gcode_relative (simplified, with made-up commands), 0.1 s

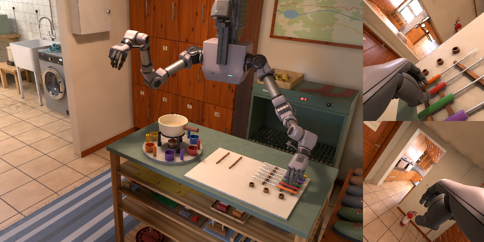R 644 -405 500, 46 -2 -89, 89 9 45, 30, tips 15 25 125, 22 69 125, 5 70 125, -11 40 66, -27 38 59. L 596 557 57, 13 -2 -99, -98 17 -14, 18, tips 15 -30 124, 22 -63 126, 5 -64 125, -11 -40 66, -27 -38 59. Base. Camera 1995 606 931, -83 -38 -41, -43 90 3

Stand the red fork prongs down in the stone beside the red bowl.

T2 G91 G1 X-0.1 Y-0.2 Z-7.0 A0.0 B0.0 C0.0 S18.7
